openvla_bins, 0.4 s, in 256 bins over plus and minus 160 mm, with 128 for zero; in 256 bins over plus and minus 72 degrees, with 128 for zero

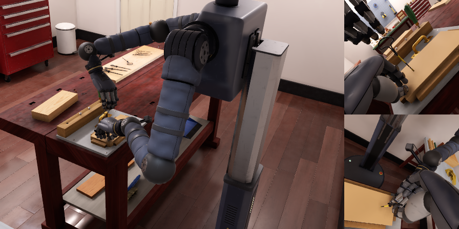R -257 -43 1423, -8 87 49, 74 38 -56, 29, tips 15 25 125, 21 69 125, 4 69 126, -13 69 122, -28 71 110. L -260 91 1434, -33 64 69, 60 71 -38, 1, tips 15 -39 124, 21 -55 126, 4 -55 125, -12 -56 122, -28 -58 109. Base. Camera 848, 7 -86 -50

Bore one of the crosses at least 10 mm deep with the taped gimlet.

127 127 129 129 117 121 77 128 128 128 128 128 128 128 128 128 128 128 128 128 128 128 128 128 128 128 128 128 48 128 128 128 128 128 128 128 128 128 128 128 128 128 128 128 128 128 128
